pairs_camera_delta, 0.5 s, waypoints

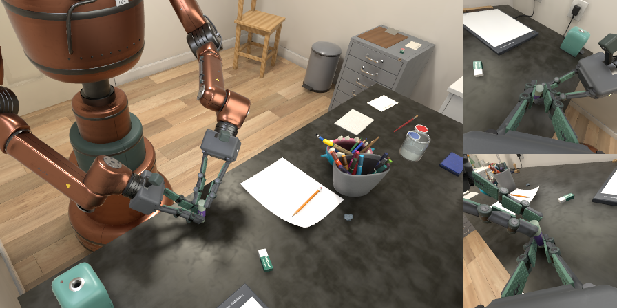R -97 166 934, 79 44 42, 2 67 -74, 18. L -76 120 903, -32 94 -12, -93 -28 22, 19. Camera 786, 7 -74 -67

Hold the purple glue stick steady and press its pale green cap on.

R: position x=+0 y=+1 z=+0 rotation rx=-0.1 ry=+0.0 rz=+0.1 grip=-18 | L: position x=+0 y=-1 z=-1 rotation rx=+0.5 ry=-0.1 rz=+0.1 grip=-19
